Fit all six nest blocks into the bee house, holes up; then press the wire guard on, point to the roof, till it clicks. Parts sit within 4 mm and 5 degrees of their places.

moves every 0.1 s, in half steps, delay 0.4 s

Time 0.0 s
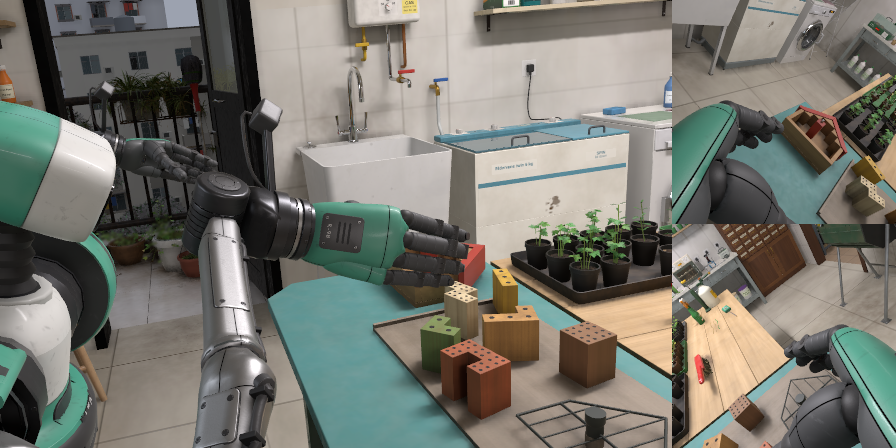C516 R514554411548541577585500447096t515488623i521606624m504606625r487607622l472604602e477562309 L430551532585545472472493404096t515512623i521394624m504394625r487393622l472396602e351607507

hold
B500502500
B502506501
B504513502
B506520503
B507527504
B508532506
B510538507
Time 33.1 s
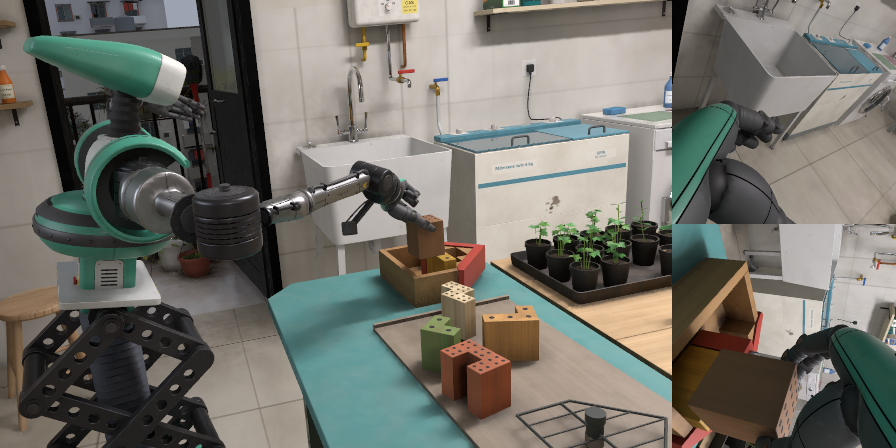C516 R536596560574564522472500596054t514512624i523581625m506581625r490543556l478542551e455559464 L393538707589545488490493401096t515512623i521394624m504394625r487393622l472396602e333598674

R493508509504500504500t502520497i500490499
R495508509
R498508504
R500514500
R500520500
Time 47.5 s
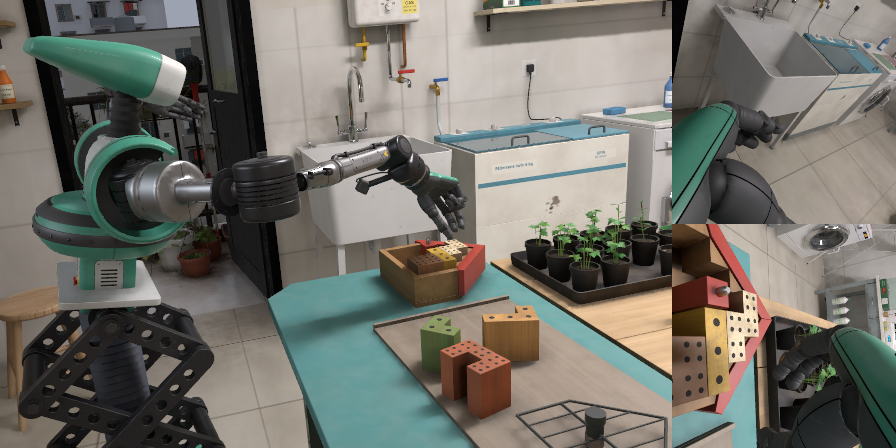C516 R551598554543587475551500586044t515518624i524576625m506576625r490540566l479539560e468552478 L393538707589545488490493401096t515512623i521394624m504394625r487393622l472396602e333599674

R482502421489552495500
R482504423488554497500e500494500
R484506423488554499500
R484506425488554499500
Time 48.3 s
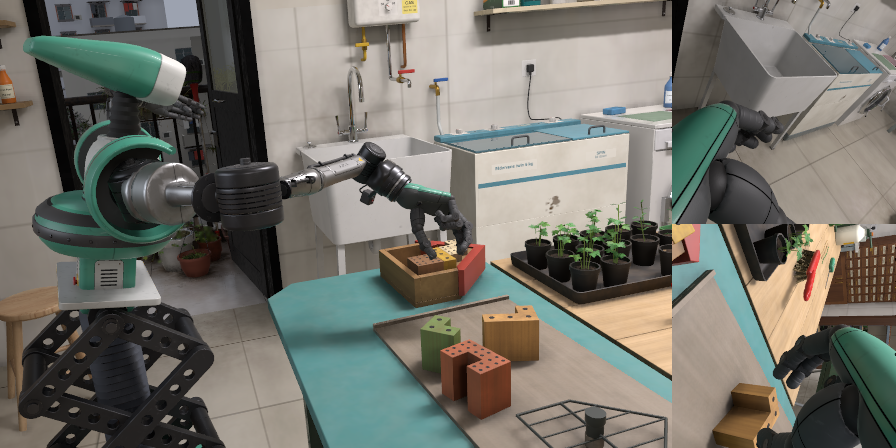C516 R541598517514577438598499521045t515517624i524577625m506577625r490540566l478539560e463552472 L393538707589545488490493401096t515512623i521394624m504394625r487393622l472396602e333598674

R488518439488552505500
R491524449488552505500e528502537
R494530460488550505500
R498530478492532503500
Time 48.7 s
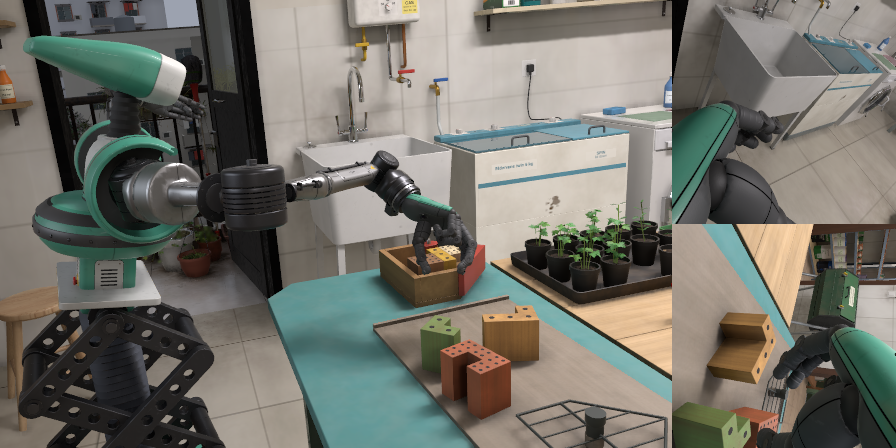C516 R537600501488571431598499482045t515517624i524577625m506577625r490540566l478539560e465554475 L393538707589545488490493401096t515512623i521394624m504394625r487393622l472396602e333598674

R499530492498514502500
R500518498
hold
hold
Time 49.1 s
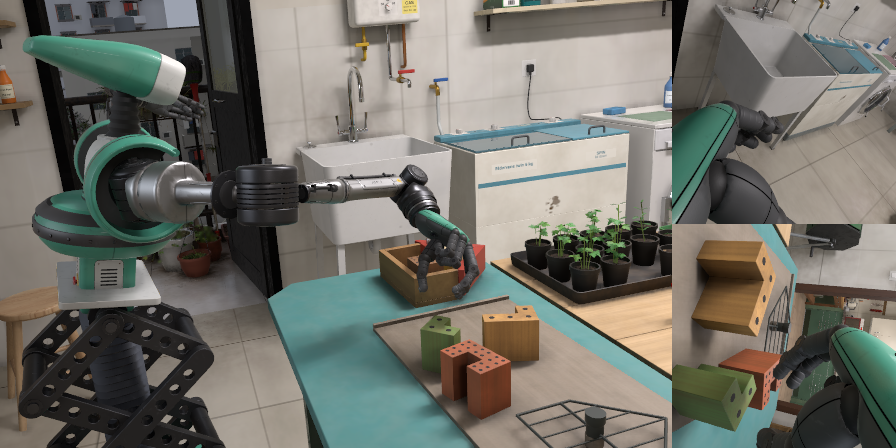C516 R535605491460565435585500448045t515517624i524577625m506577625r490540566l478539560e470555482 L393538707589545488490493401096t515512623i521394624m504394625r487393622l472396602e333598674

hold
R500518498
R500536496500502500500
R500542496
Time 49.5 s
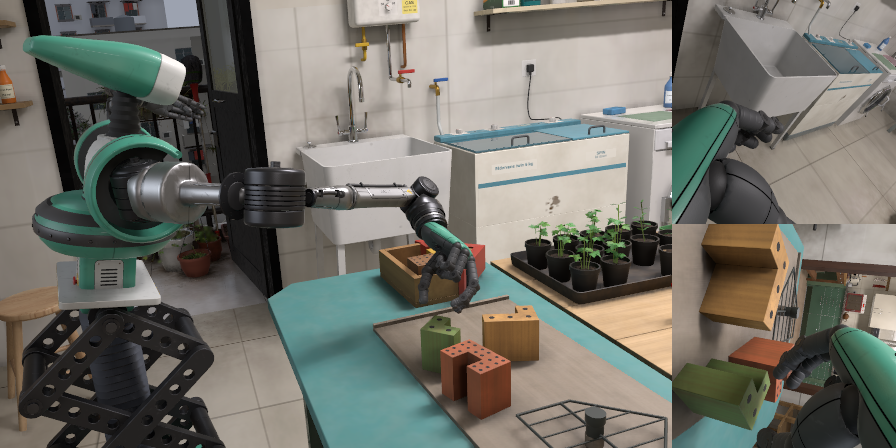C516 R535609491458564436583500445045t515517624i524577625m506577625r490540566l478539560e471556483 L393538707589545488490493401096t515512623i521394624m504394625r487393622l472396602e333598674

R500536500t500503500i500497500m500497500
R500526500t500505500i500495500m500495500
R500514500t500505500i500495500m500495500
R500506500t500504500i500495500m500495500
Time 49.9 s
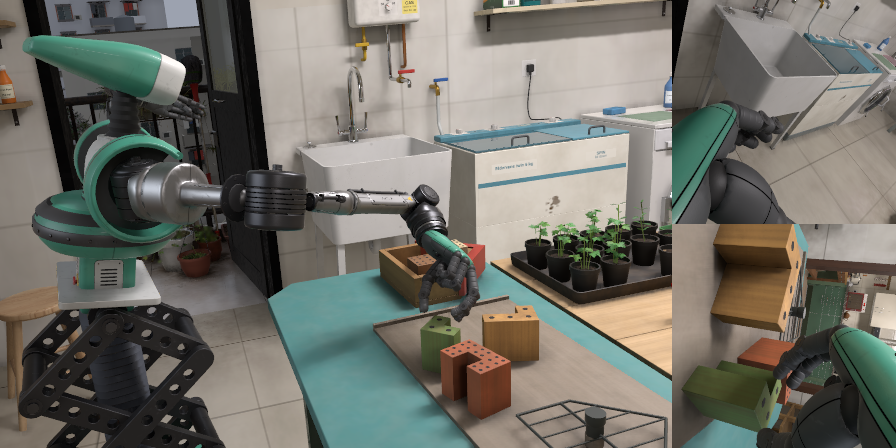C516 R535614490457564436583500444045t515517624i524577625m506577625r490540566l478539560e471557483 L393538707589545488490493401096t515512623i521394624m504394625r487393622l472396602e333598674

R500502500t500504500i500495500m500495500
Rt500504500i500495500m500495500
Rt500504500i500495500m500495500
Rt500504500i500495500m500495500
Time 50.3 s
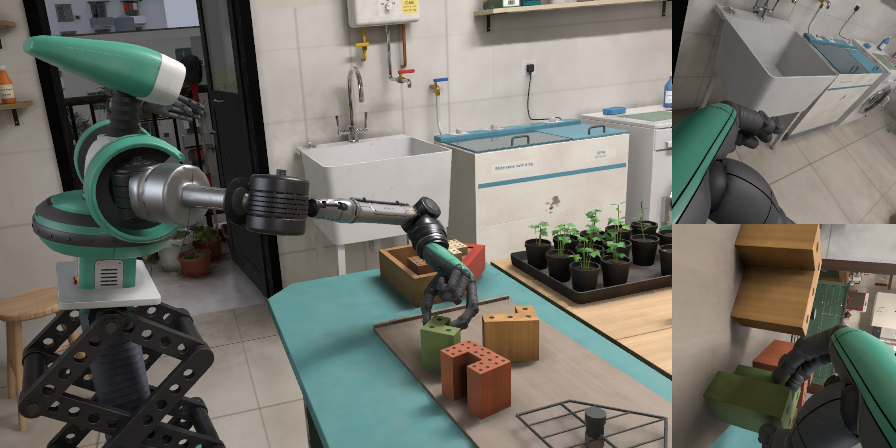C516 R535619490457564437583500444034t515522624i524571625m506571625r490540566l478539560e472560484 L393538707589545488490493401096t515512623i521394624m504394625r487393622l472396602e333598674

Rt500501500i500499500m500499500
Rt501508498i499497499m500497498r500500499l500500498
Rt501516496i499494498m500494497r500500497l501500497
Rt502519494i499492497m500491496
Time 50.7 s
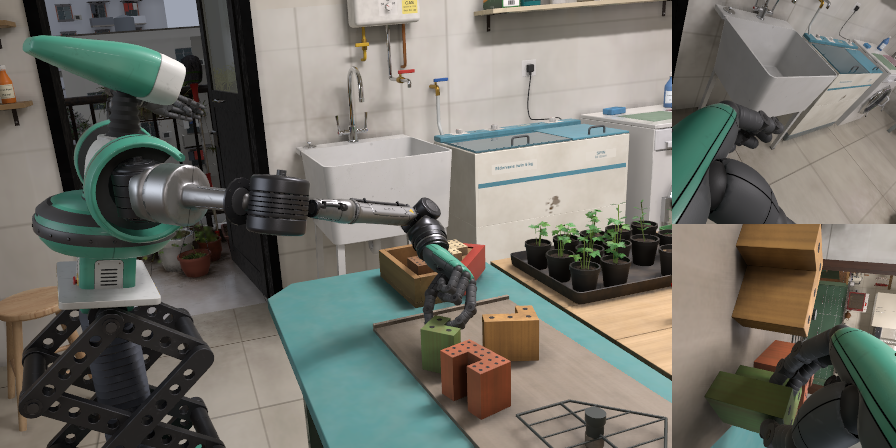C516 R535619490457564437583500444027t515525625i524566626m506566626r490540566l478539560e472560484 L393538707589545488490493401096t515512623i521394624m504394625r487393622l472396602e333598674

Rr500500497l501501497
R500496500t501518495i499491498m499490497r500500497
R500482500l500500498
R498462500r500500497l500500498
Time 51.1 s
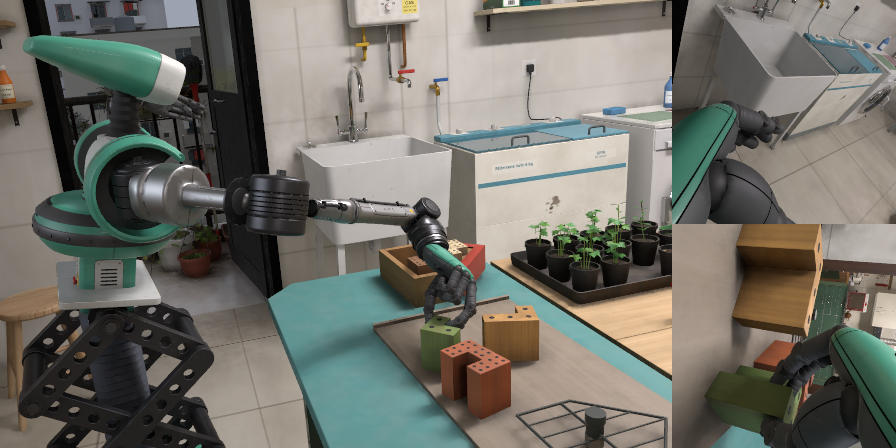C516 R535619490457564437583500444024t515526624i524566625m506566625r490540564l479539558e472560484 L393538707589545488490493401096t515512623i521394624m504394625r487393622l472396602e333598674

R498442504500496500500e495474490
R497428510498492500500m500490496r500501497l500501498
R495416529498488500500
R495414549498482502500r500501498l500501498
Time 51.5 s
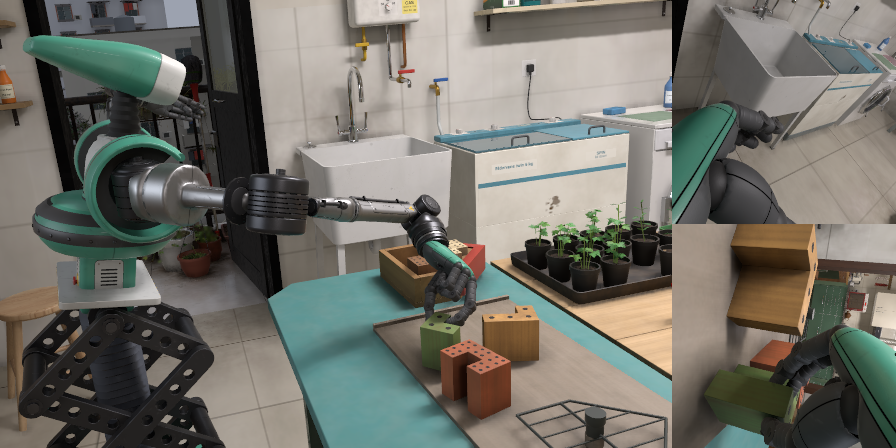C516 R535616490457565437583500444024t515527624i524566625m506566626r490540561l479540555e472559484 L393538707589545488490493401096t515512623i521394624m504394625r487393622l472396602e333598674

R493420569500478502500e505466514
R492434583500476500500e513458529
R491446593498476500500r500501499l500501499e516456541
R490458600498476500500e517460547
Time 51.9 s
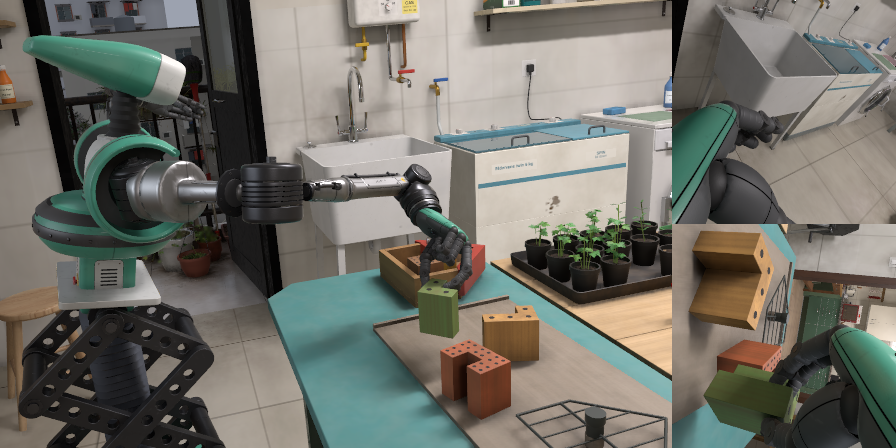C516 R534601494462564433587500451024t515527624i524565625m507565626r490541558l478541553e470554482 L393538707589545488490494401096t515512623i521394624m504394625r487393622l472396602e333598674

R488468604498476500500e517468553
R489476606498476500500r499501499e518468558
R489482608500474500500e510462561
R489488608500474500500e509462567
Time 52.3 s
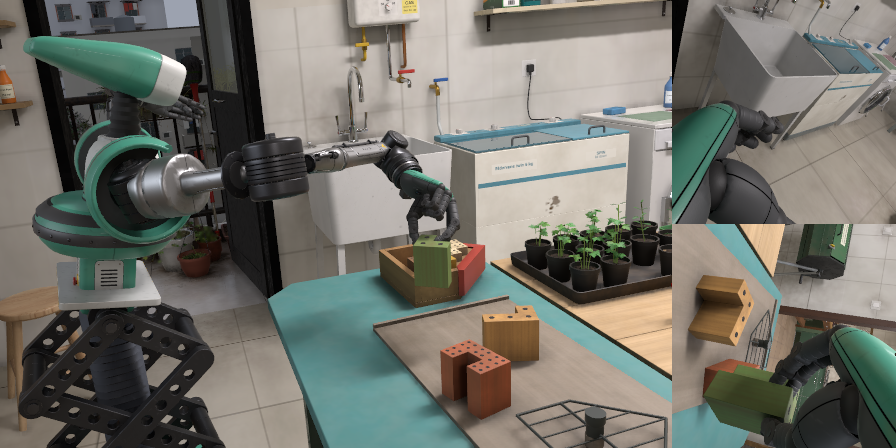C516 R533587513475563427594500467024t515527624i524565625m507565626r490542557l478542551e472546487 L393538707589545488490493401096t515512623i521394624m504394625r487393622l472396602e333599674

R489492608500476500500e507470570
R491498605500476500500e507482572
R491504605500474500500
R489510606500474500500
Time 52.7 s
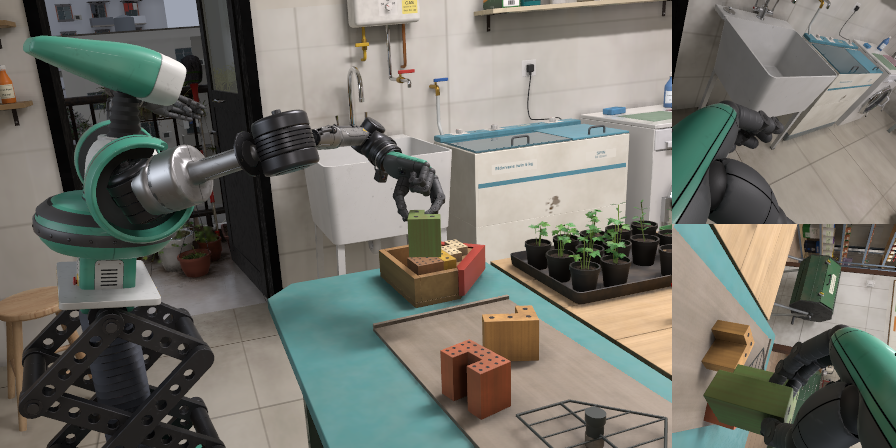C516 R531583535489563423599500486024t515527624i524565625m507565626r490543556l478542551e476538499 L393538707589545488490493401096t515512623i521394624m504394625r487393622l472396602e333598674

R488518604500472500500
R488524598498472500500
R490530577498474500500e499508546
R493536553500476500500
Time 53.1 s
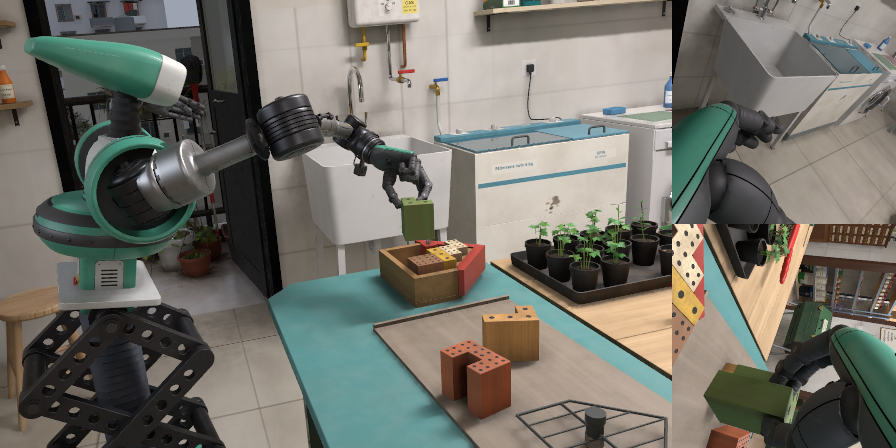C516 R530583562506562422600500507024t515527624i524565625m507565626r490543556l478542551e478534518 L393538707589545488490493401096t515512623i521394624m504394625r487393622l472396602e333598674

R496536524
R499534506500494500500
R502518500
hold
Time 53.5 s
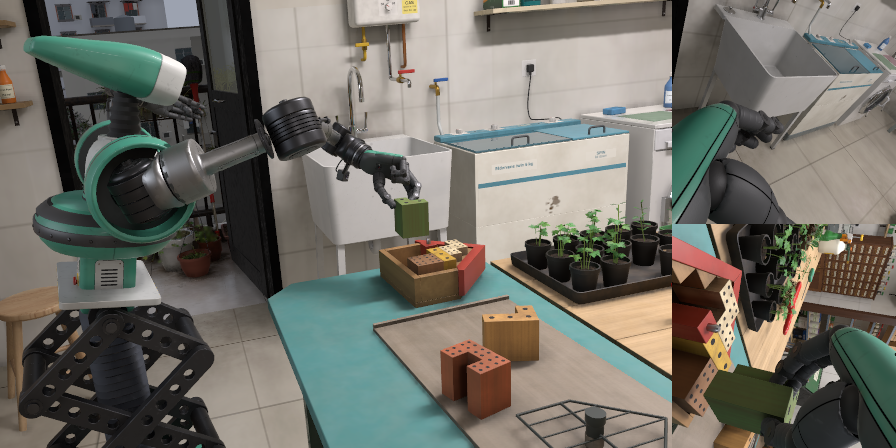C516 R528590579521561424597500526024t515527624i524565625m507565626r490543556l478542551e478537529 L393538707589545488490493401096t515512623i521394624m504394625r487393622l472396602e333598674

hold
hold
hold
R498504498502498498500
